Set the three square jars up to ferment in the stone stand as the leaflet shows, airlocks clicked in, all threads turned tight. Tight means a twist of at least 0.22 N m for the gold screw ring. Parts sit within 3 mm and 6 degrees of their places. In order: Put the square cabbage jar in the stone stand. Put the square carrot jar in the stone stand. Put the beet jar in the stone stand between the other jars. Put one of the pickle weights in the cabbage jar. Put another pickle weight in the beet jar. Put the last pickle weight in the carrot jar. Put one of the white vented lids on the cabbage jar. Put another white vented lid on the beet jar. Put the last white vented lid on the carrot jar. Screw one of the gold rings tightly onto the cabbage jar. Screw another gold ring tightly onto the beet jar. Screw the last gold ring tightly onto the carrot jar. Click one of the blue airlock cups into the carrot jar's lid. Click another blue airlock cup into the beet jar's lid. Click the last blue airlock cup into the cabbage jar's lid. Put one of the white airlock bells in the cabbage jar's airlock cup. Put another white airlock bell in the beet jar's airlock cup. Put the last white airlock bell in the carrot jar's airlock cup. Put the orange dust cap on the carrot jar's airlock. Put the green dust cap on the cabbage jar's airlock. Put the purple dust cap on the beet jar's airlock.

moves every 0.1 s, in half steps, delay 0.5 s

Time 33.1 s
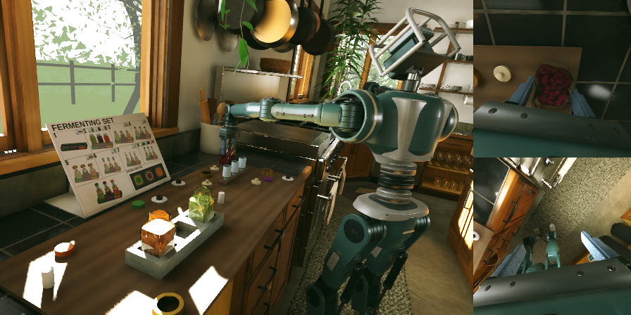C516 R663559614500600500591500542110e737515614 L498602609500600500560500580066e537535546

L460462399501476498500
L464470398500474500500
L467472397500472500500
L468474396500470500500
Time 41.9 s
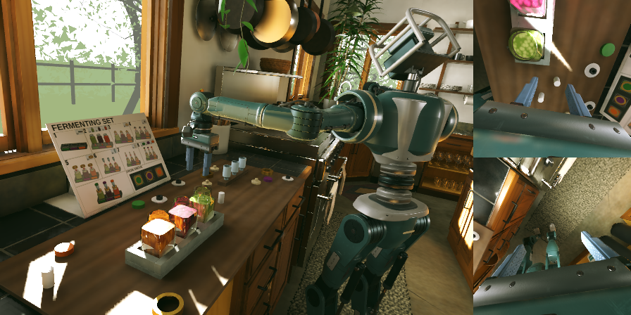C516 R663559614500600500591500542110e737515614 L477581477499600500418500557046e543529444

L510522623502516501500
L510520623500516500500
L509520624500514500500
L509522624502512501500
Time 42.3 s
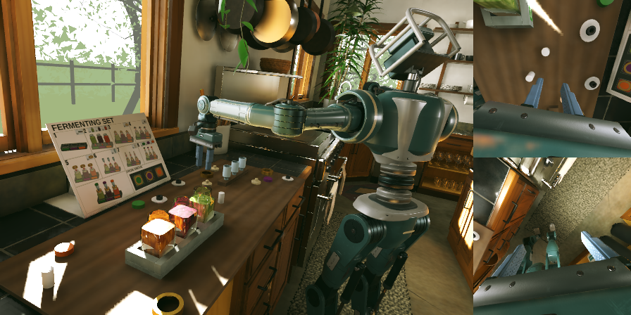C516 R663559614500600500591500542110e737515614 L479586504500600500424500565036e533528456

L511522625502514501500
L511520625500514500500e482504609
L509522624500512500500e493500613
L509524618502510501500e500508616
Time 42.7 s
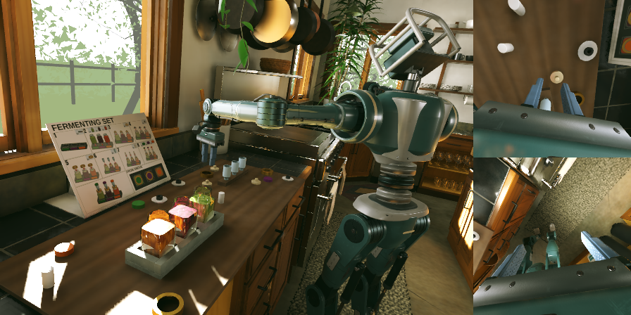C516 R663559614500600500591500542110e737515614 L481591531500600500432500574036e524528474

L508530610502510501500
L509536587
L506538558502504501500
L501528530
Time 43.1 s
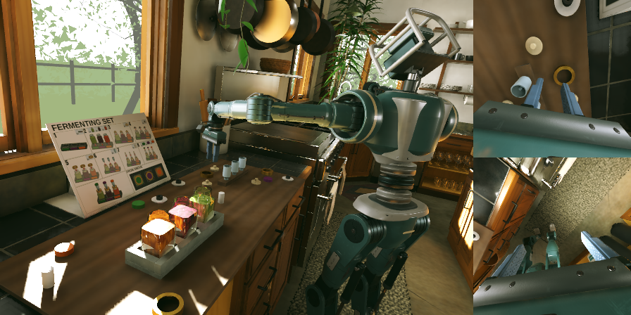C516 R663559614500600500591500542110e737515614 L483596559500600500440500580036e520529498

L499514510
hold
hold
hold
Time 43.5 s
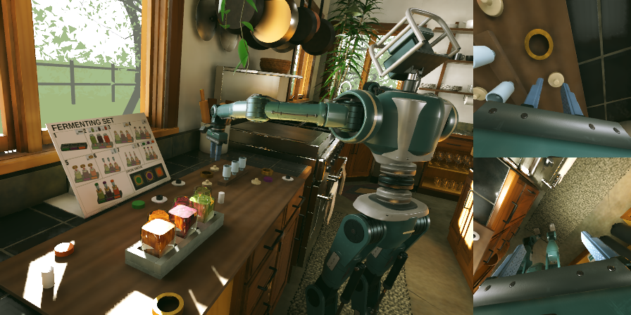C516 R663559615500600500591500542110e737515614 L485603580500600500445500583036e523533519

hold
hold
L500514494498500499500
L501530490
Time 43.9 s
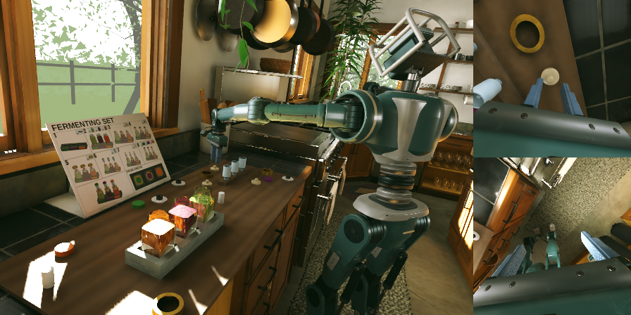C516 R663559614500600500591500542110e737515614 L485606583499600501445499584036e524534520

L501534493497500500500
L500526497499500502470
L500514500500500500500
hold
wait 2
